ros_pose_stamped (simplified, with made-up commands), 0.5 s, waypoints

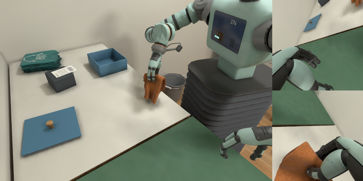R 412 6 925, 0 0 -100, 73 68 -1, 11, tips 13 23 104, 18 47 105, 4 48 105. L 329 431 953, 0 0 -100, -91 42 0, 53, tips 12 -6 105, 18 -72 105, 3 -72 105. Base. Camera 637 601 1335, -19 -77 -60, -97 24 0
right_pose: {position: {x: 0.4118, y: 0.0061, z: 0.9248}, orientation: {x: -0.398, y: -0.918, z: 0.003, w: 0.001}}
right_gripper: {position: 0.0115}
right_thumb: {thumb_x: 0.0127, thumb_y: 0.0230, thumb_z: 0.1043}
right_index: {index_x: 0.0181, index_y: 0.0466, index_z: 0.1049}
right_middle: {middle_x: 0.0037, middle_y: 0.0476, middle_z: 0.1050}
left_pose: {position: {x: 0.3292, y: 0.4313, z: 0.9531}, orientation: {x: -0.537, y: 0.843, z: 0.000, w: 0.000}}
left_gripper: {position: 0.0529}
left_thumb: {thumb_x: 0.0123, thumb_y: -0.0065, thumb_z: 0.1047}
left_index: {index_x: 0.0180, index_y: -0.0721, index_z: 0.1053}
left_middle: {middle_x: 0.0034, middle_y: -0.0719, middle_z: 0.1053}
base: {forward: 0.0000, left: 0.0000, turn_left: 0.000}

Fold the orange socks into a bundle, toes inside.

right_gripper: {position: 0.0001}
right_thumb: {thumb_x: 0.0133, thumb_y: 0.0307, thumb_z: 0.1024}
right_index: {index_x: 0.0176, index_y: 0.0417, index_z: 0.1032}
right_middle: {middle_x: 0.0041, middle_y: 0.0457, middle_z: 0.1036}
left_pose: {position: {x: 0.3294, y: 0.4312, z: 0.9530}, orientation: {x: -0.537, y: 0.843, z: 0.000, w: 0.000}}
left_gripper: {position: 0.0528}
left_thumb: {thumb_x: 0.0123, thumb_y: -0.0064, thumb_z: 0.1047}
left_index: {index_x: 0.0178, index_y: -0.0719, index_z: 0.1059}
left_middle: {middle_x: 0.0033, middle_y: -0.0719, middle_z: 0.1053}
